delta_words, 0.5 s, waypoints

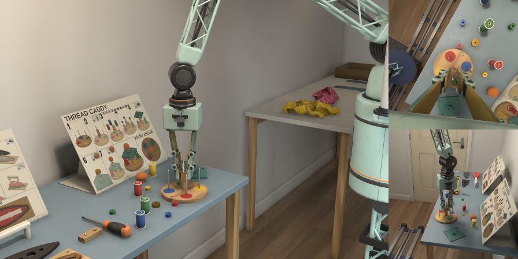R -41 631 1563, 0 100 0, -98 0 20, 23. Base. Camera 713, 0 29 96, 100 1 0

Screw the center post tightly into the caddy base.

R up 1 near 1 cw 47 close 23 B500500500
